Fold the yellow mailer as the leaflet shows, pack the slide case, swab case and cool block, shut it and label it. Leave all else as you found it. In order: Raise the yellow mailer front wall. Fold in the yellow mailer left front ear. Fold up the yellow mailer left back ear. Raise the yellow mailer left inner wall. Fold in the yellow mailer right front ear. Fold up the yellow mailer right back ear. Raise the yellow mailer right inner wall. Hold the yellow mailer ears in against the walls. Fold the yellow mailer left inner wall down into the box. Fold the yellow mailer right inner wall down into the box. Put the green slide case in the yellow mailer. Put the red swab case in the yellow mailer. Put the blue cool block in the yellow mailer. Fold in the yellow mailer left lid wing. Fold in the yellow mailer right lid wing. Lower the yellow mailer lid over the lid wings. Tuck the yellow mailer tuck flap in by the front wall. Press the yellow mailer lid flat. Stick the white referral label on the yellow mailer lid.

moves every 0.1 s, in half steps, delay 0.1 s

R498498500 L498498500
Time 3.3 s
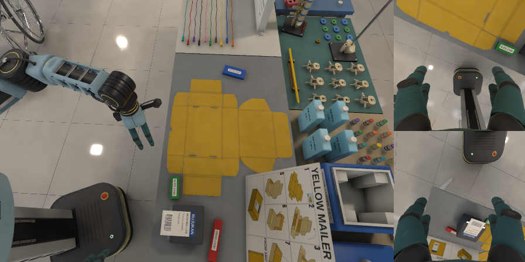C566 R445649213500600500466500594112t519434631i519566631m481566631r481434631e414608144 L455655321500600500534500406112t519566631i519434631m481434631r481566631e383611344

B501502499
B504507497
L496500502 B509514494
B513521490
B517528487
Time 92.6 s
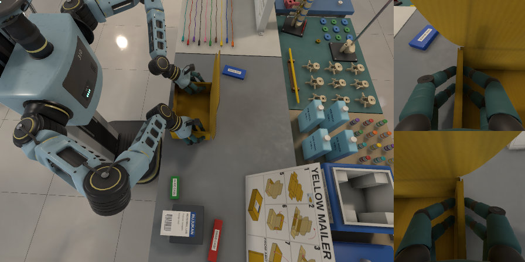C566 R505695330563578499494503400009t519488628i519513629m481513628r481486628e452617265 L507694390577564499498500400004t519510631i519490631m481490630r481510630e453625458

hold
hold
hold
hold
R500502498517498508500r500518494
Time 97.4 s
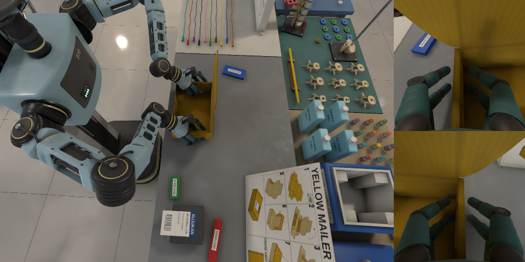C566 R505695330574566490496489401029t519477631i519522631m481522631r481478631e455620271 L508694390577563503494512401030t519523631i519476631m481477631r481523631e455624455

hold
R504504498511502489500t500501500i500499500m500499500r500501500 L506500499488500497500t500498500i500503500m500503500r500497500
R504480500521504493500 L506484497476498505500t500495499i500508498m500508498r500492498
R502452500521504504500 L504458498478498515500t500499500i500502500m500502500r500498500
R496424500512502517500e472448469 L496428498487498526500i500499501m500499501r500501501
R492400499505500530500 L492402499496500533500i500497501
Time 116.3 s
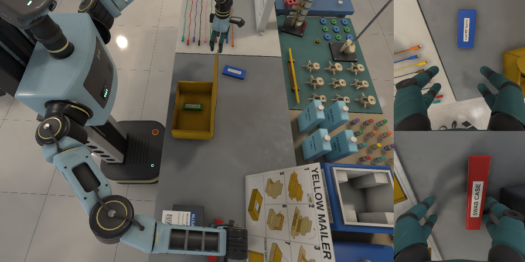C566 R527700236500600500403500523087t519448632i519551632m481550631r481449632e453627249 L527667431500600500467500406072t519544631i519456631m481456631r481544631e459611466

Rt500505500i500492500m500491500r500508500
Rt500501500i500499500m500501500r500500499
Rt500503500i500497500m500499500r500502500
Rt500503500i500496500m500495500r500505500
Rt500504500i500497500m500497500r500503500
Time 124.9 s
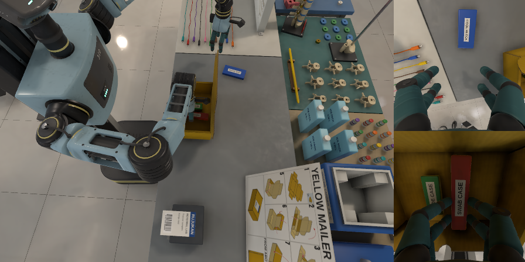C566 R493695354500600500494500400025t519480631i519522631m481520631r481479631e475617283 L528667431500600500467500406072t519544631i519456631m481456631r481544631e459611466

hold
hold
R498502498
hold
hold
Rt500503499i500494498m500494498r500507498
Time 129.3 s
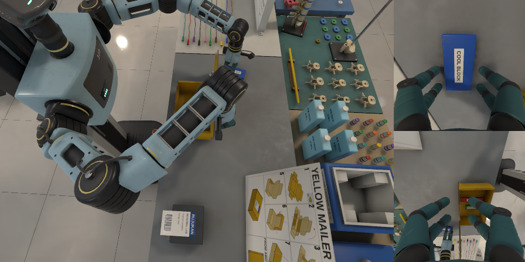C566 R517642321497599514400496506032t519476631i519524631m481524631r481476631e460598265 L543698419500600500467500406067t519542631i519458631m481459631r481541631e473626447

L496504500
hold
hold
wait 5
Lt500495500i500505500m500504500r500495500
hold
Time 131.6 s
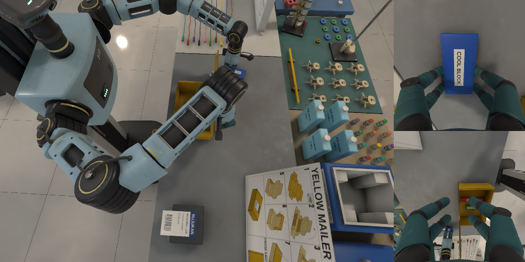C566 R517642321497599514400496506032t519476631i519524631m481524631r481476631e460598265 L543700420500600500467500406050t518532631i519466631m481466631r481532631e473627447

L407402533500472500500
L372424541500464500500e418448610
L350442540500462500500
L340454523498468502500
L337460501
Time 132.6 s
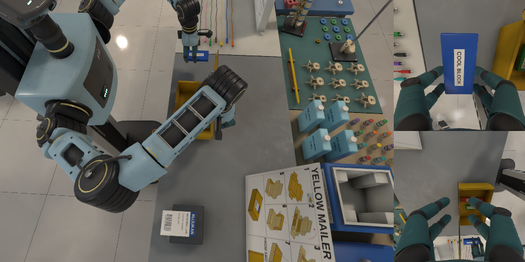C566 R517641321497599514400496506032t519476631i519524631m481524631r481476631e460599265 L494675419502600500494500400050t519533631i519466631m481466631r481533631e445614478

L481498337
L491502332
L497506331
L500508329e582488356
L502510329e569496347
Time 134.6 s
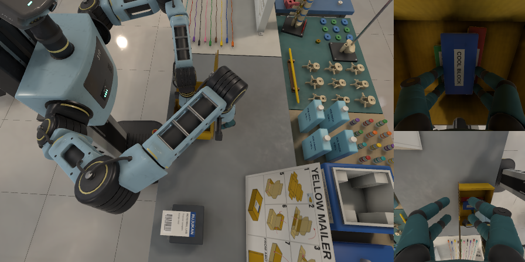C566 R517642321497599514400496506032t519476631i519524631m481524631r481476631e460599265 L493695361500600500494500400050t519533631i519466631m481466631r481533631e477616432

L498500500
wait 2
Lt500496499i500507499m500507499r500493499
Lt500499500i500499500m500499500r500499500
Lt500502500i500498500m500498500r500502500
Lt500504500i500496500m500496500r500504500
Lt500507500i500495500m500495500r500507500
Li500495500m500495500
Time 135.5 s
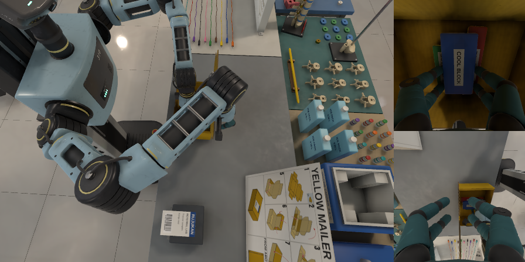C566 R517642321497599514400496506032t519476631i519524631m481524631r481476631e460599265 L493696361500600500494500400055t519535631i519464631m481464631r481534631e477616432

Li500497500m500497500
Li500499500m500499500
L498484502
L498456502
L494426501
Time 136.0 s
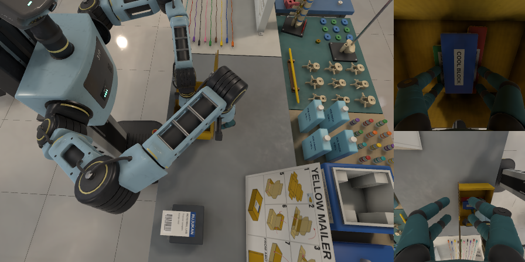C566 R517642321497599514400496506032t519476631i519524631m481524631r481476631e460599265 L493696361500600500494500400064t519540631i519460631m481460631r481540631e477616432

L486406502
L485398524500482502500e480448533
L491400563498452504500e467448566
L502402600497424508500t500488500i500512500m500512500r500488500e455454596
L506404622495408511500
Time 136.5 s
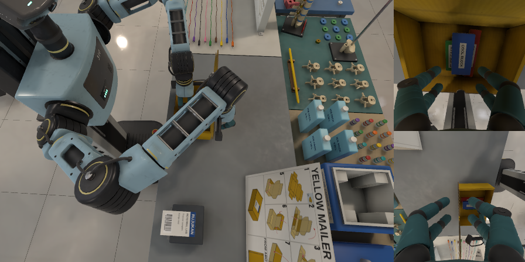C566 R517642321497599514400496506032t519476631i519524631m481524631r481476631e460599265 L492680363500600499499499400064t519540631i519460631m481460631r481540631e473607438

L507404630495402511500t500488500i500512500m500512500r500488500
L505404630495400511500t500499500i500502500m500502500r500498500
L511404626495398511500t500495500i500507499m500507499r500493499
L522406618495396513500t500499500i500502500m500502500r500498500
L551416591497400512500t500495500i500507499m500507499r500493499e460482533
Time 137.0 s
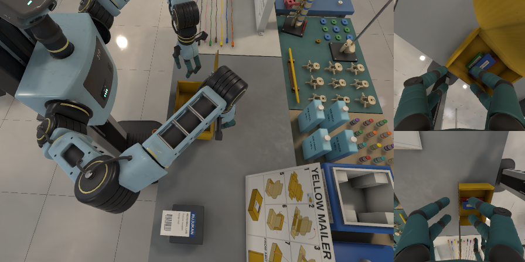C566 R517642321497599514400496506032t519476631i519524631m481524631r481476631e460599265 L493657390496600493566497425041t519529631i519471631m481471631r481529631e459601462

L590432548497408512500t500498500i500502500m500502500r500498500
L624448508499420510500t500497499i500504499m500505499r500496499
L643462479499428506500t500500501i500499500m500499500r500501500
L622474474498444504500t500500501i500500501m500500501r500500501
L576486481t500500501i500499501m500499501r500501501
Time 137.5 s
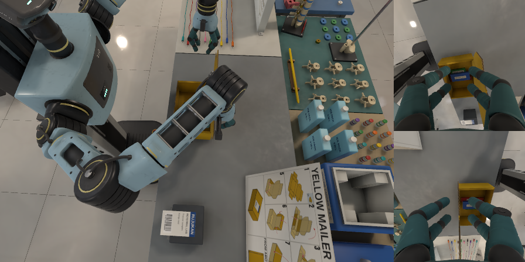C566 R517642321497599514400496506032t519476631i519524631m481524631r481476631e460599265 L512643400494599487598503479031t519524631i519476630m481477630r481523630e459598459

hold
hold
hold
hold
L500500498
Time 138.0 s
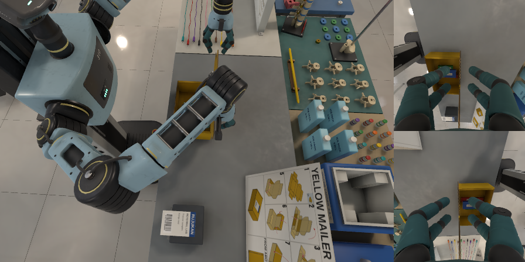C566 R517642321497599514400496506032t519476631i519524631m481524631r481476631e460599265 L522642397495599486600504494033t519524632i519475631m481476631r481525631e464597452

hold
R500498502 L500498500 B499500499
R506498501 L502498502500498500500 B497501498
R512498503500498500500 L507498505 B494503496
R521498506 L513498507500496500500 B492504494
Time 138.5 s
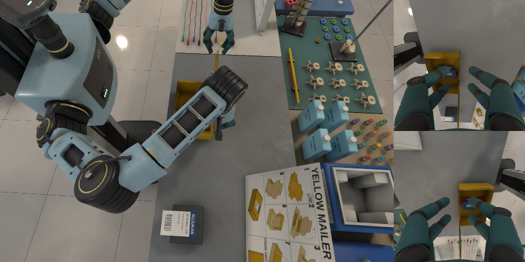C566 R517642321497599514400496506032t519476631i519524631m481524631r481476631e459599265 L522642397495599486600504494033t519524632i519475631m481476631r481525631e463597451

R527498509500496498500 L517498510500496500500 B490505492
R533500508500496498500 L521500510500494498500 B488505491
R535500508500494500500 L523500509 B487505491
R535498508 L523498507500494498500 B488505491
R533500508500496500500 L523498507 B489505491
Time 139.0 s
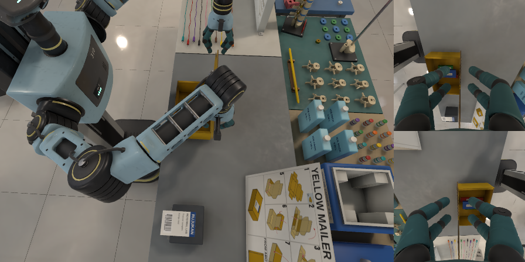C566 R516641321497599514400496506032t519475631i519524631m481524631r481476631e455599271 L521642397496599486600503494033t519524632i519475631m481476631r481525631e462598450

R531500506500496498500 L521500508500496500500 B491504493
R525500505 L515500506 B493503495
R516500502 L508500503 B496502497
L504500502502498500500
hold
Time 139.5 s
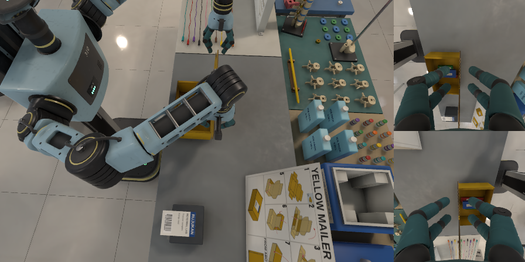C566 R517641321497599514400496506032t519475631i519524631m481524631r481476631e452600277 L522642398496599486600504494033t519524632i519475631m481476631r481525631e461599448

hold
hold
hold
hold
hold
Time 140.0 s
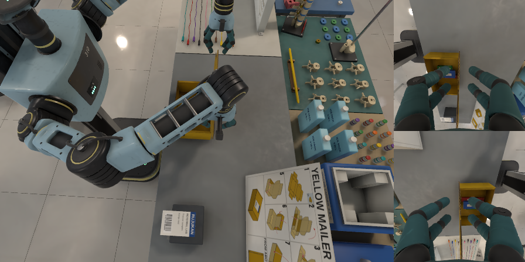C566 R518642321498599514400497506032t519475631i519524631m481524631r481476631e452600278 L522642398496599487600504495033t519524632i519475631m481476631r481525631e461599447

R496538498 L496538498
R494576499 L496576498
R494596499 L494596499
R494590499t500505500i500495500m500495500r500505500 L494588499t500494500i500505500m500506500r500495500
R494558499 L494558501
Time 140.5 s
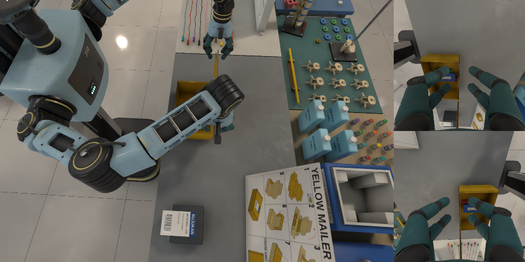C566 R517651321497599514400497506032t519475631i519524631m481524631r481476631e452604275 L522651397496599487600504494033t519524632i519475631m481476631r481525631e462602449

R494528501t500505500i500495500m500495500r500505500 L496528500t500494500i500505500m500506500r500495500
R496508500500500500500t500505500i500495500m500495500r500505500 Lt500494500i500505500m500506500r500495500
Rt500505500i500495500m500495500r500505500 Lt500494500i500505500m500506500r500495500
Rt500505500i500495500m500495500r500505500 Lt500494500i500505500m500506500r500495500
Rt500505500i500495500m500495500r500505500 Lt500494500i500505500m500506500r500495500
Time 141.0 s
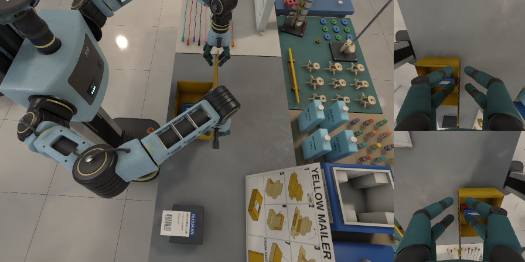C566 R517659321497599514400496506018t519483631i519517631m481518631r481483631e452606273 L521659397496599487600504494017t519515632i519482631m481484631r481518631e462605451

Rt500505500i500495500m500495500r500505500 Lt500494500i500505500m500506500r500495500
Rt500505500i500495500m500495500r500505500 Lt500494500i500505500m500506500r500495500
Rt500505500i500495500m500495500r500505500 Lt500494500i500505500m500506500r500495500
Rt500505500i500495500m500495500r500505500 Lt500498500i500505500m500501500r500495500
Rt500506500i500495500m500495500r500505500 Lt500500499i500505500r500495500
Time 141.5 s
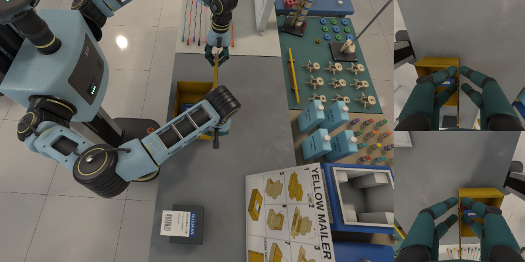C566 R517659321497599514400496506003t519490631i519510631m481511631r481490631e452606274 L522659397496599487600504494002t518507632i519489631m481491632r481511631e462605451

Rt500501500i500499500m500495500r500505500 Li500501500r500495500
Rt500509495i500486493m500487493r500513493 Lt500488494i500513493m500517492r500487493
Rt500517489i500473483m500474484r500525484 Lt500478489i500526485m500529483r500476485
Rt500524484i500465474m500466474r500534474 Lt500473484i500534475m500537473r500467475
R496498500500504500500t500523486 L496498500500496500500
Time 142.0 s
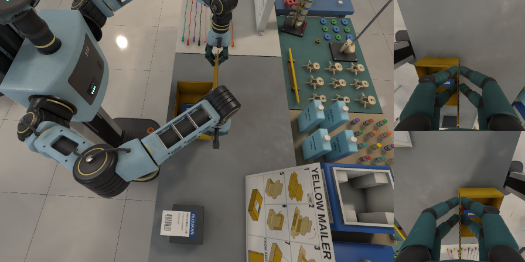C566 R517659321497599514400496506000t519494631i519507631m481507631r481493631e452606274 L522659397496599487600504494000t518505631i519492631m481492631r481506631e462605451

R486498502498530500500m500467476r500532476 L486498500500472500500t500476485i500534475r500469477
R476498505498560500500t500522487 L476496499502442500500
R465496512496594500500 L463496492504408500500
R460496519496616500500e476468485 L456496485504384500500e476464517
R459496529496630500500e480460498 L455496477504370500500e478456503
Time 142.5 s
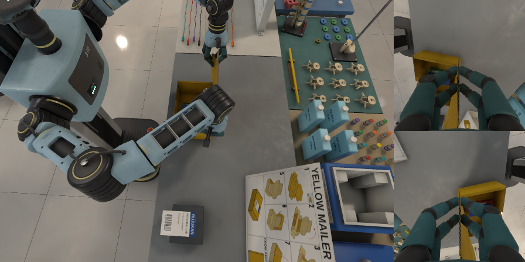C566 R514659322501599513406497534000t519494630i519507630m481507631r481494630e450605271 L519659397500599487598503522000t519504631i519492631m481493631r481505630e460603454

R464496536496636500500e490458515 L458496469502364500500
R471498544496638500500e500458532 L467498462502362500500
R479498549496638500500e508458549 L475498455504362500500
R490498553496632500500 L484498449504366502500
R500498554496622500500 L492498447504378500500
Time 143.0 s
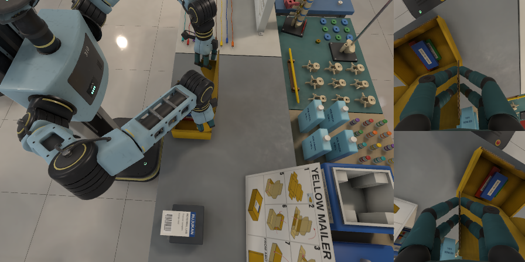C566 R508658328510599505465499594000t519494630i519507630m481506630r481494630e447596273 L512658392509599494547501588000t519504631i519492631m481493631r481506630e456594451

R506498548498592500500 L496498452502408500500
R507498540500558500500 L499498460500442498500m500534475r500468476
R503498526500528500500m500470478 L499498472500470498500m500532476r500466475
R497498512500504500500t500517491i500473483m500477485r500528483 L496498486498496500500t500482490i500527483m500524484r500472483
R492498487502464500500t500506497i500490495m500493496r500512495 L493498513498538500500t500494497i500510495m500508496r500489495
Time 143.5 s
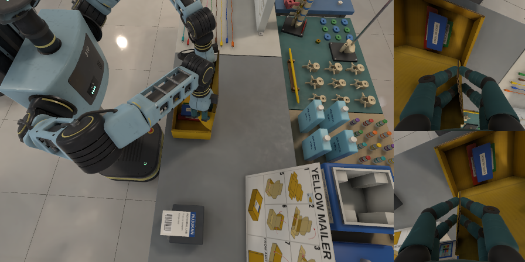C566 R509659336509599495534501594000t519494630i519507630m481503630r481491631e451592285 L512659384510599504477498597000t519504631i519492631m481497630r481509631e458589439

R488496463504422500500t500499500i500501500m500503501r500501500 L494496539496578500500t500501500i500499500m500497501r500499500
R490498451506394499500t500497500i500503500m500504500r500498500 L498498551496606500500t500503500i500497500m500496500r500502500
R496498450504384500500t500495500i500505500m500505500r500496500 L504498550496614500500t500505500i500495500m500495500r500504500
R504496461504398500500t500485500i500515500m500516500r500486500 L509496539496602500500t500517500i500484500m500484499r500516500
R507484471502418500500t500491500i500506500m500510500r500495500 L509486529496582500500t500510500i500494500m500491499r500505500
